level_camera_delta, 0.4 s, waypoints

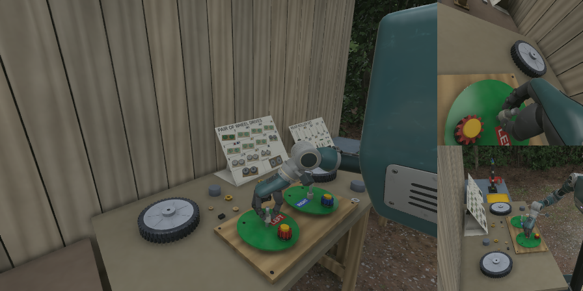R 130 422 570, 0 100 0, -99 0 13, 14, tips 15 30 124, 24 58 126, 6 59 125, -10 42 56, -22 42 51. Base. Camera 501, -2 31 95, 100 5 0

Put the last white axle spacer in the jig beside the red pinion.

R501516499500500500487t504514496i498488496m500494497r499501500l500500500 B500500500
